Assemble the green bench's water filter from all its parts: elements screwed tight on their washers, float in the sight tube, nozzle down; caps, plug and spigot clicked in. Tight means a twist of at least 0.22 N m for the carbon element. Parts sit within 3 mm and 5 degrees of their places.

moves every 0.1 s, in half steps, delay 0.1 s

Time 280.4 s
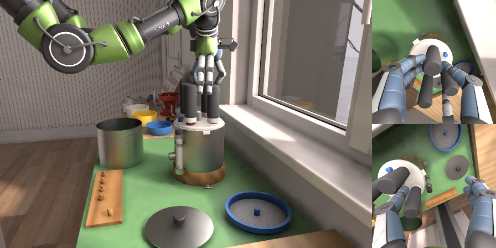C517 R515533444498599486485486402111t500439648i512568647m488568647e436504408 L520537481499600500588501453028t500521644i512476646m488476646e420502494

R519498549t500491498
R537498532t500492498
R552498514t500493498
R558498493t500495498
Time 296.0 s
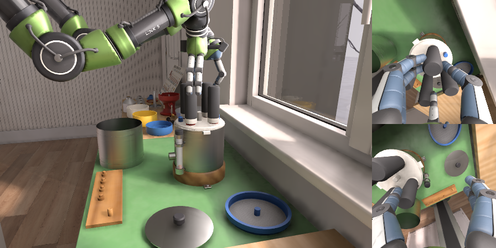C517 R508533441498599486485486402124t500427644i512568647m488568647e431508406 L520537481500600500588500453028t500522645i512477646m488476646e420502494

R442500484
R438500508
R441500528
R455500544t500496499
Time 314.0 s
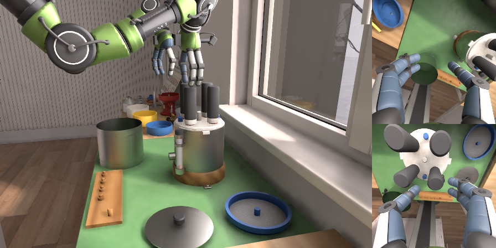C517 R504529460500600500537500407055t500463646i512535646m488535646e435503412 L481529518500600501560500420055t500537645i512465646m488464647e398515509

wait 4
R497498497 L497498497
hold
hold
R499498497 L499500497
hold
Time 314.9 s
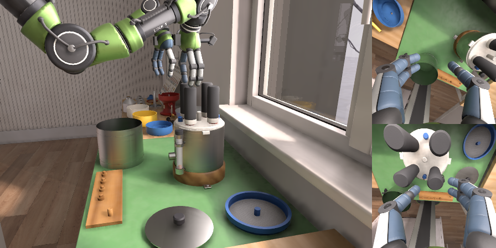C517 R504529460500600500537500407055t500463646i512535646m488535646e435503412 L481529517500600501560501420055t500537645i512465646m488464647e398516509

hold
hold
R499516497t500505500i500495500m500495500
R499532497
R499544497499500502500t500505500m500495500
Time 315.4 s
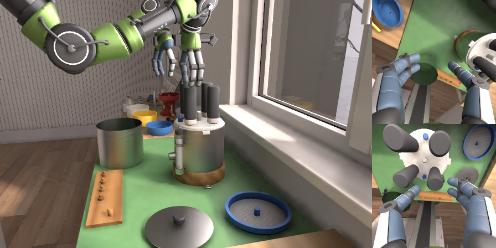C517 R504531460500600500537500407049t500467646i512532646m488532646e435503412 L481530517500600501560501420055t500537645i512465646m488464647e398516509

R500542500t500505500i500495500m500495500
R500528500t500505500i500495500m500495500
Rt500505500i500495500m500495500
Rt500505500i500495500m500495500
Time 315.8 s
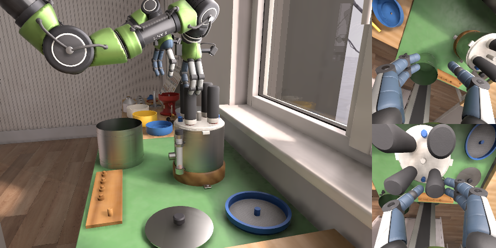C517 R504536460499600500537500407038t500472646i512527646m488527646e434504411 L481530517500600501560501420055t500537645i512465646m488464647e398516509

Rt500505500i500496500m500495500
Rt500505500i500495500m500500501
Rt500504498i500497499m500497499
Rt500514495i500490497m500489497
Rt500522490i500483494m500481493
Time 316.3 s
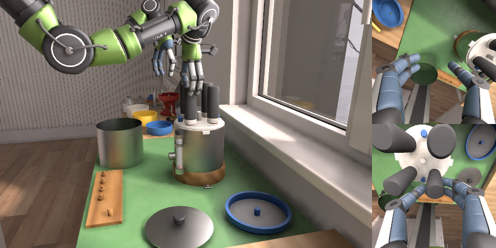C517 R504536460500600500537500407031t500476645i512524646m488525647e434504411 L481530517500600501560501420055t500537645i512465646m488464647e398516509

Rt500518493i500486495m500485495
R499498497502504501500t500518494i500486496m500485496
R499500497502524501500t500518494i500485496
R499504497500548500500t500519493m500484495
R499504497501568498500t500521491i500483494m500482494
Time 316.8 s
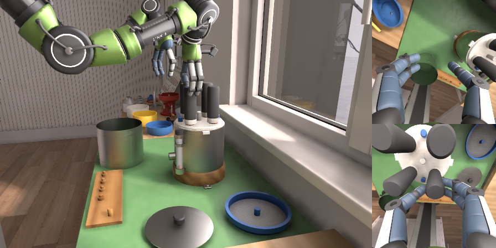C517 R504536460499600500534500406029t500477645i512523646m488524646e433504411 L481530517500600501560501420055t500537645i512465646m488464647e398516509

R498506499501576498500t500524490i500481494m500480493
R501504498500572500500t500525489i500481493m500479493
R499504497500562500500
R499504497500544500500t500524490
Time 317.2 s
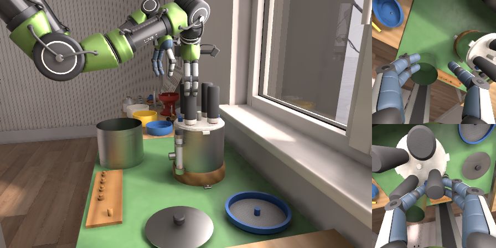C517 R504537460500600500498500400029t500478644i512523646m488524646e428508410 L481530517500600501560501420055t500537645i512465646m488464647e398516509

R496504499
hold
hold
hold
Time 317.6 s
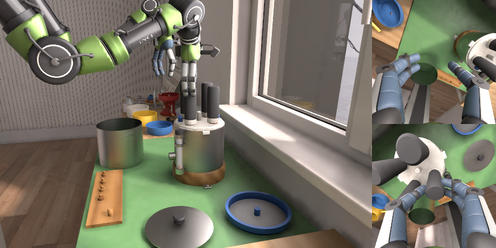C517 R505537460500600500481500402028t500478644i512522645m488524646e426510409 L481530517500600501560501420055t500537645i512465646m488464647e398516509

Rt500518493i500487496m500484495
Rt500506498i500495499m500494499
Rt500499500i500501500m500501500
Rt500498500i500502500m500502500
Rt500497500i500503500m500503500
Rt500496500i500504500m500504500
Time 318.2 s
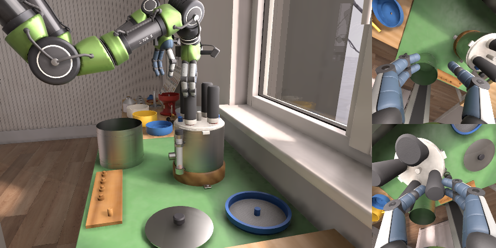C517 R505537460500600500479500402033t500475644i512524646m488526646e426510409 L481530517500600501560501420055t500537645i512465646m488464647e398516509

Rt500489500i500511500m500509500
Rt500490501i500513501
Ri500508501
hold
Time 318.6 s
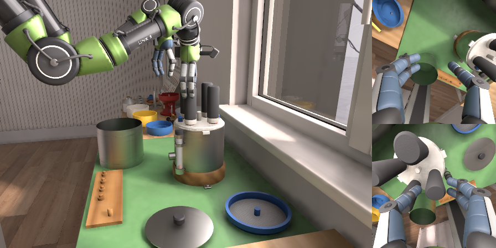C517 R504537460500600500479500402052t500465645i512535646m488534646e426510409 L481530517500600501560501420055t500537645i512465646m488464647e398516509

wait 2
R498494499
R498476499
R501456498500498500500
R513448500500486500500
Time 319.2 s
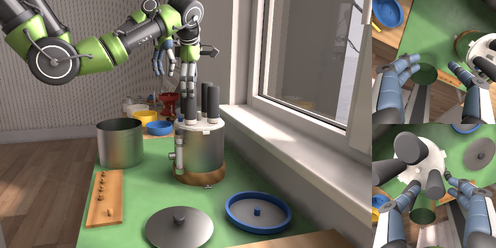C517 R504536460500600500479500402055t500464645i512536647m488535646e427509410 L481530517500600501560501420055t500537645i512465646m488464647e398516509

R528450504500470500500
R550466509500450500500
R566482512502436501500
R570494512502432501500
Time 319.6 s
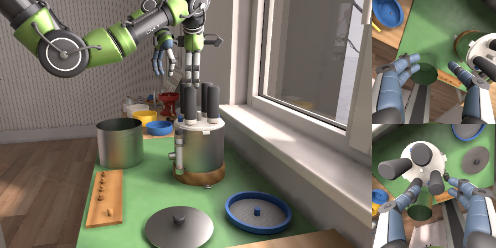C517 R510529461500600500496500400055t500464645i512536647m488535646e436502412 L481530517500600501560501420055t500537645i512465646m488464647e398516509

R566496510502436501500
R550498507501448498500
R536496506501460498500
hold
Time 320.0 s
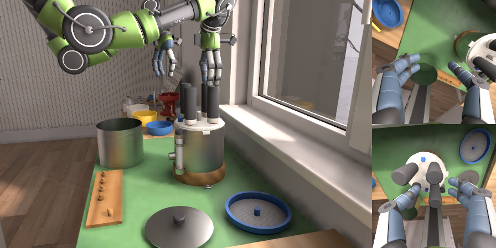C517 R520529462500600500530500405055t500464645i512536647m488535646e447491415 L481530517500600501560501420055t500537645i512465646m488464647e398516509

R508496501
R500498500500496500500
hold
hold
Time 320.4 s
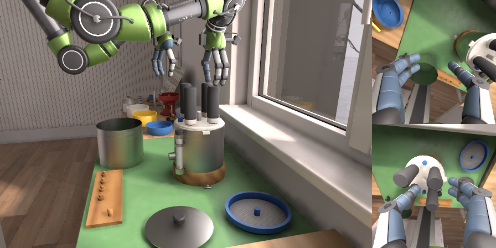C517 R522528463500600500537500407055t500464645i512536647m488535646e449488416 L481530517500600501560501420055t500537645i512465646m488464647e398516509

hold
R498516499t500505500i500495500m500495500
R498532499
R498544499t500505500i500495500
